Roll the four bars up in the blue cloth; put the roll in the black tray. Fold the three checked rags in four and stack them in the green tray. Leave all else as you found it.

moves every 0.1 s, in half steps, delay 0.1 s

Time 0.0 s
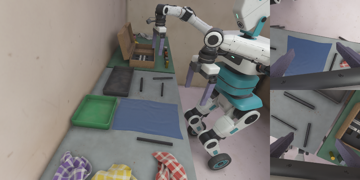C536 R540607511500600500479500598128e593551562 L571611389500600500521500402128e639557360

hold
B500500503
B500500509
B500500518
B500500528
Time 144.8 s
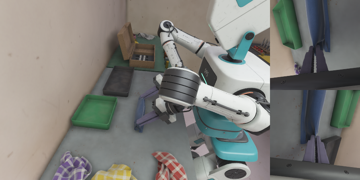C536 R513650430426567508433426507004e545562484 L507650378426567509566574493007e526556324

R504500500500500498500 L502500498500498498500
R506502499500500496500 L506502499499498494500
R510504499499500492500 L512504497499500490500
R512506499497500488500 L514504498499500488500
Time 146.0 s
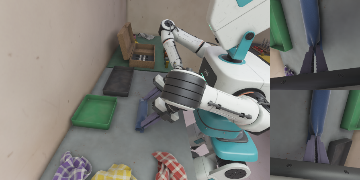C536 R518654429438578507422437508004e546561487 L513653377438578507578562492007e527555319

R506508501500500496500 L506508499
R504506500 L504506498
L502504498498500498500
hold
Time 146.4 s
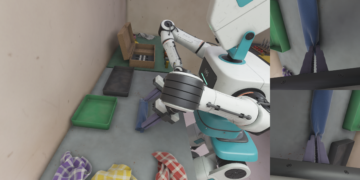C536 R519655429439579506421439508004e546562487 L514655377439579507579561492007e526556319

hold
hold
R500502502500500498510 L498500500500500500505
R500502502500500498511 L498500502500500500509
R498500502 L496498502
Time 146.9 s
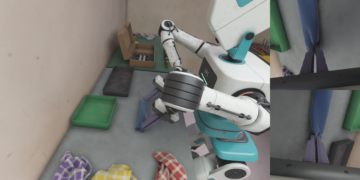C536 R519655429439579506421439508004e546562487 L513655377440580506579561492007e526556319

R496498502500500498518 L494496501500500500517
R494496501 L494494501
R494494503 L496494500
R497494510 L497496492
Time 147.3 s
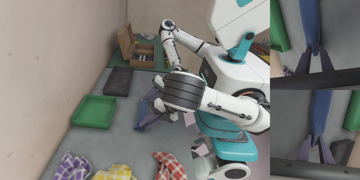C536 R518654429440580506421440508022e547562488 L512654377440579506579561492024e526556319

R502496518 L498496482
R503496528 L497496472e512490467
R502496532 L496496467e514490463
R502498522 L497496475
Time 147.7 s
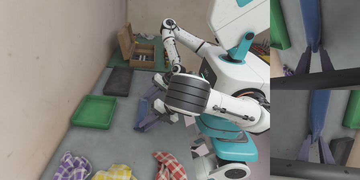C536 R518653433440580506421440508022e550561492 L512653373440580507579561492024e528554314

R499498510 L498498486
hold
hold
hold
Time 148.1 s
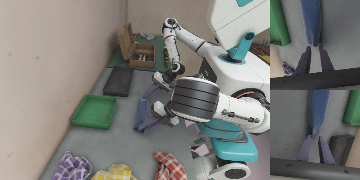C536 R518653436440580506421440508022e553560496 L511653370440580507579561492024e530554310

R500500500500502496507 L498498502498500496507
R498498498499502494514 L498498502499500492514
R496496496499500488500 L498496504499500488500
R496494496498500482522 L500494504498500482521
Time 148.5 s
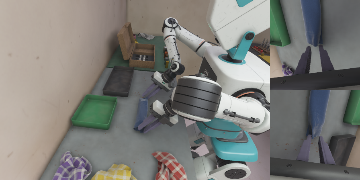C536 R518653436442581507419442509022e553560496 L511652370442581506581558491024e530553309

R494492495496500477500e517476506 L497492506496500477500
R496492496497500473509 L497490510497500473507
R495490493497500472500 L495490509497500472500
R493488491497500470507 L495490509497500470507
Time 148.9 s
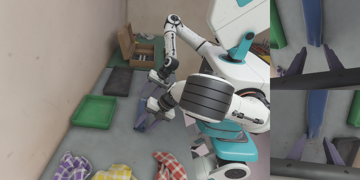C536 R517651435456590505411456510051e556555497 L510651371456590504589544490052e533549306

R493488491497500470500 L495488509497500470500
R495488491495500469507 L497490512497500470507e495504506
R497490492495500469500 L497490510497500470500e493506509
R497492492497500473507 L499490510497502472507
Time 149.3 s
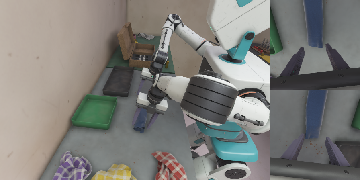C536 R516648433478597503403477511065e556555496 L509648374477597502597523490066e534550305

R497492492498500478500 L499492508497502475500
R496492496498500480508 L499494506498500480507
R496494498498500486500 L499496506500500486500
R498498498499500492500 L498498502499500492500
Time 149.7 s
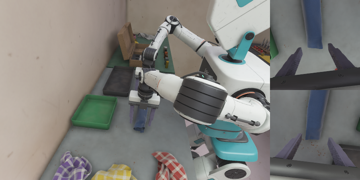C536 R515646431496600501401496511080e553557494 L509646375496600501599504489080e531553307

R500500500500500496500
R500500500
L500500502500500500500
hold
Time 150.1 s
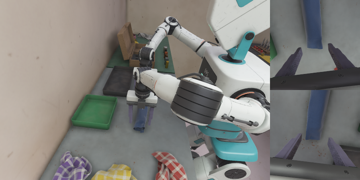C536 R515646431500600501401500511080e552558493 L509646376500600500599500489080e530554308

L500500500
hold
R500506500 L500506500
R502514500500500500497 L500514502500500500497
R504526498 L500526502
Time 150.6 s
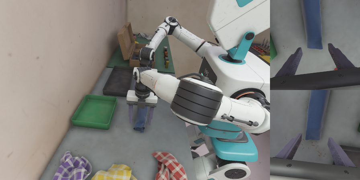C536 R515647431500600501401500511080e551558493 L509647376500600500599500489080e530554308

R504534496e492508495 L500534502
R504538496 L500538502
R504538496 L498538502
R506534499 L500534502
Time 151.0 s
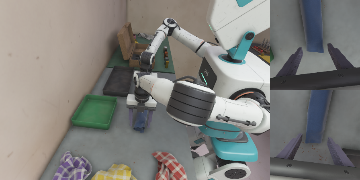C536 R516653430500600501401500511077e550560492 L509653376501600500599499489077e528557310

R504526498 L500526502
R502516498 L502518502
R500512500 L500510500
L500504500
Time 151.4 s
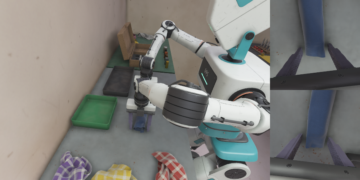C536 R517659430500600501401500511077e548563492 L509659377501600500599499489077e526560311

hold
L500500500
hold
R500500500500500500489 L500500500500500500490
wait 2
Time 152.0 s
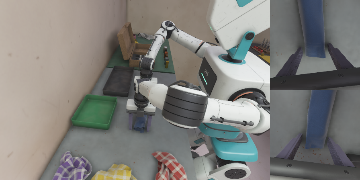C536 R516660430500600501401500511077e548564492 L509660377500600500599500489077e526560311

hold
hold
hold
hold
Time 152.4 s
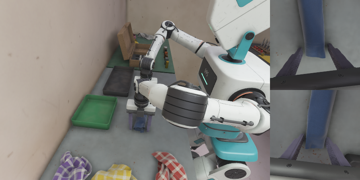C536 R517660430500600501401500511066e548564492 L509660377500600500599500489077e526560311

hold
R500500500500500500491 L500500500500500500491
L500500502
hold
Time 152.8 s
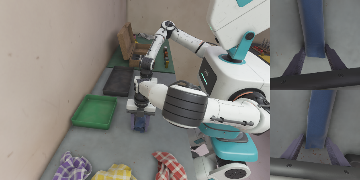C536 R517660430500600501401500511065e548564491 L509660377500600500599500489058e526560311

hold
R500500498500500500491 L500500500500500500490
hold
hold
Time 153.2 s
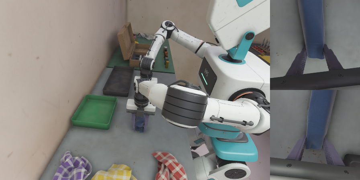C536 R517660430500600501401500511048e548564491 L509660377500600500599500489048e526560311

hold
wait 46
R498500500500500500490 L500500502500500500490
R498500498
R500500498
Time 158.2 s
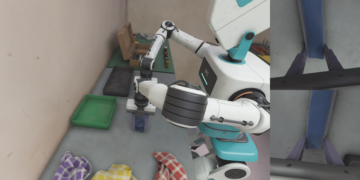C536 R516660430500600501401500511048e548564491 L508660377500600500599500489048e526560312

hold
hold
hold
R500500500500500500490 L500500500500500500490
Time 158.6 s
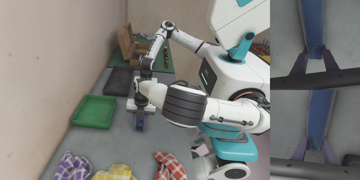C536 R516660430500600501401500511039e548564491 L509660377500600500599500489038e526560312

hold
R500500498 L500500502
hold
hold
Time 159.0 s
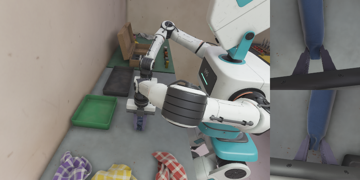C536 R516660430500600501401500511029e548564491 L508660377500600500599500489029e526560312

R500500500500500500490 L500500500500500500490
hold
R500500500500500500490 L500500500500500500490
R500500500500500500490 L500500500500500500490
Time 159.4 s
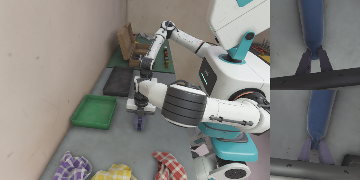C536 R516660429500600501401500511020e548564491 L509660377500600500599500489020e526560312

R500500500500500500494 L500502500500500500493
R500500500500500500494 L500502500500500500493
R500500500500500500494 L500502500500500500494
R500500500500500500494 L500502500500500500494
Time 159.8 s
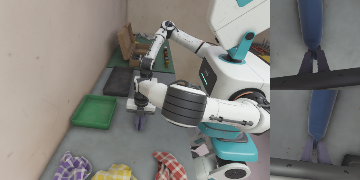C536 R516660429500600501401500511011e548564491 L508660377500600500599500489011e526560312

L500502500500500500495
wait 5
R500500500 L500498500
R500496500 L500496500
R498492500 L500492502
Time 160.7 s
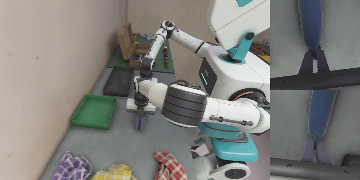C536 R516660429500600501401500511008e548564491 L509659377501600500599499489011e526560312

R496488500 L500486502
R494482499 L498482502
R494478499 L498480502
R494478499 L498478502500500500495
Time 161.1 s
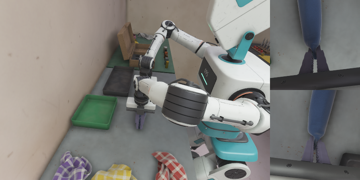C536 R515657429500600501401500511008e548563491 L508657378501600500599499489009e527559312

R494478497e504486498 L498476502502500500495
R494476497e504486496 L498474504502500500495
R494476497e504488498 L500476504
R496480498e502492498 L500480504
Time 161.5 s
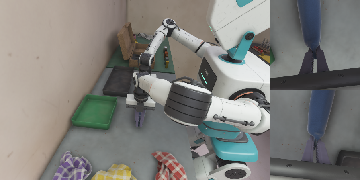C536 R514653429500600501401500511008e549561491 L508653378501600500599499489009e527558311

R496484498e502494500 L500482504
R496488498e502496500 L500488504
R496490498 L500490504
hold
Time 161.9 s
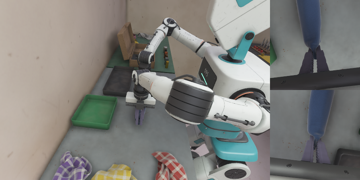C536 R513650430500600501401500511008e549560490 L508650378501600500599499489009e528556311

hold
R500496496
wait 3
B500500499
B500500498
B500500497
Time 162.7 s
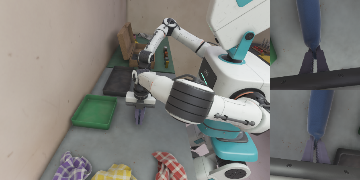C536 R513650430500600501401500511008e549559490 L508650378501600500599499489009e528556311

B500500497
B500500496
B500500495
B500500494
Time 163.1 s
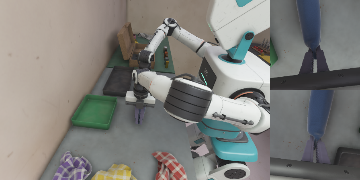C536 R514650431500600501401500512008e550559491 L507650379501600500599499488009e527556312

B500500494
B500500494
B500500493
B500500493
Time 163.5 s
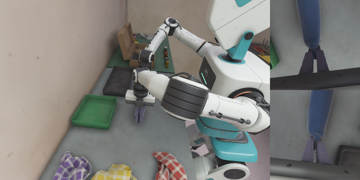C536 R514650432500600501401500514008e552559492 L507650381501600499599499486009e526556313

B500500492
B500500492
B500500492
B500500491
